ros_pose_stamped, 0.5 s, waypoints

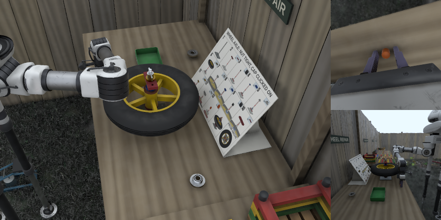R 550 218 812, 1 0 -100, -4 100 0, 40. Base. Camera 578 -919 1823, 14 69 -71, 98 -19 1
pose: {position: {x: 0.5501, y: 0.2182, z: 0.8121}, orientation: {x: -0.022, y: 1.000, z: 0.000, w: 0.004}}
gripper: {position: 0.0397}
base: {forward: 0.0000, left: 0.0000, turn_left: 0.000}

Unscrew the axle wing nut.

pose: {position: {x: 0.5552, y: 0.2149, z: 0.8991}, orientation: {x: -0.022, y: 1.000, z: -0.001, w: 0.004}}
gripper: {position: 0.0399}
base: {forward: 0.0000, left: -0.0001, turn_left: 0.000}
